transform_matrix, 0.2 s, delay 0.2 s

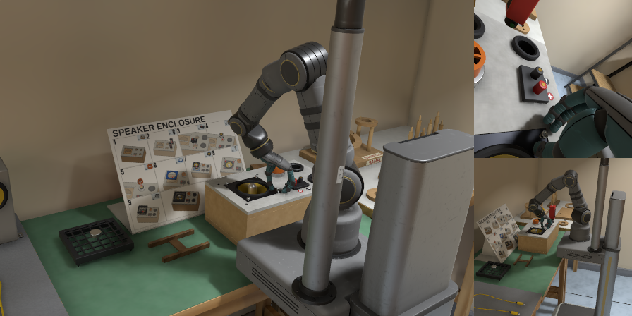R 316 -51 137, 2 0 -100, -71 -71 -1, 22, tips 12 23 104, 20 58 105, 6 57 105. Base. Camera -615 758 729, 75 -54 -38, -56 -82 5
matrix: 0.708 -0.706 0.021 0.316 -0.706 -0.708 -0.004 -0.051 0.018 -0.012 -1.000 0.137; gripper: 0.022; thumb: 0.012 0.023 0.104; index: 0.020 0.058 0.105; middle: 0.006 0.057 0.105
base: 0.000 0.000 0.000

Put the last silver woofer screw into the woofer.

matrix: 0.708 -0.706 0.021 0.316 -0.706 -0.708 -0.004 -0.051 0.018 -0.012 -1.000 0.181; gripper: 0.037; thumb: 0.012 0.013 0.104; index: 0.020 0.065 0.106; middle: 0.006 0.067 0.105
